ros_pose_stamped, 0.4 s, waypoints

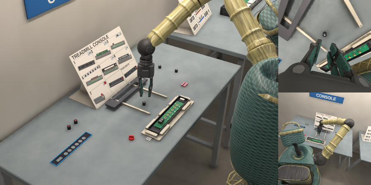R 648 -160 94, -7 19 -98, -96 -26 1, 28. Base. Camera 135 1309 1171, 29 -77 -57, -94 -35 0
pose: {position: {x: 0.6477, y: -0.1598, z: 0.0944}, orientation: {x: -0.791, y: 0.604, z: 0.085, w: 0.058}}
gripper: {position: 0.0281}
base: {forward: 0.0000, left: 0.0000, turn_left: 0.000}

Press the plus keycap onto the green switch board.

pose: {position: {x: 0.6570, y: -0.1561, z: 0.0783}, orientation: {x: -0.794, y: 0.600, z: 0.084, w: 0.061}}
base: {forward: 0.0001, left: 0.0000, turn_left: 0.000}
